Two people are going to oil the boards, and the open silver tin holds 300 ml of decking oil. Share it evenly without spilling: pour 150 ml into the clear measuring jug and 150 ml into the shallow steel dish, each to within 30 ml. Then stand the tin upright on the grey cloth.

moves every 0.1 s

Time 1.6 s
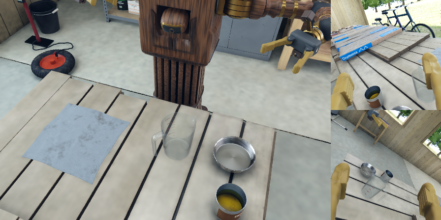C547 R448608479583516446455461420100e382622581 L577618411419509442442499581100e652634513

R501500502 L500500502
Le500490485
Le501483487
Le501477487
Le501476487
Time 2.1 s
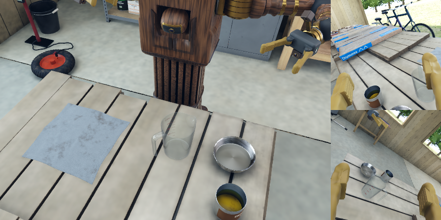C547 R448608479583516446455461420100e382622581 L577618412419509443442498582100e653631514

R500498503e498490489 Le500475487
Le499475487
Le499476486
Le499478486
Le498478484
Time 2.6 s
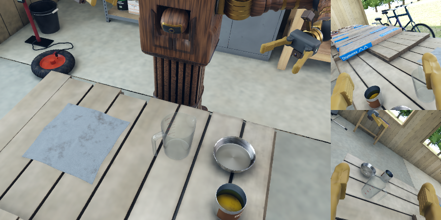C547 R448608479583516446455461420100e382622581 L577618411419509442442498581100e653621516

Le498477485
Le497478483
L501499501e497479483
L500498498500500501500
L498496494499499502500
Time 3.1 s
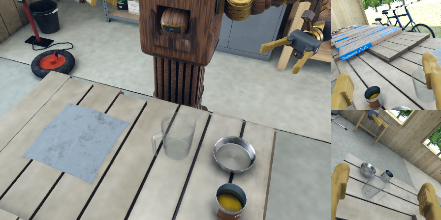C547 R448608479583516446455461420100e382622581 L577618411419509442442498581100e652613517

L495494486499498505500
L492492478499496507500
L489491467500494510500
L485491458500491511500
L483495450502488512500
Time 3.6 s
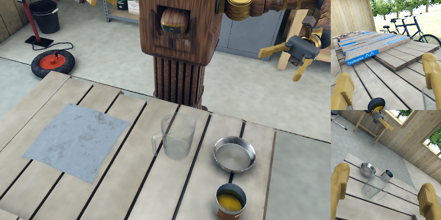C547 R448608479583516446455461420100e382622581 L572615398423499436437491577100e651617506

L481500444503486512500
L481508442505484512500
L481515441506483510500
L482524443508481508500
L482531446510480505500e464530435
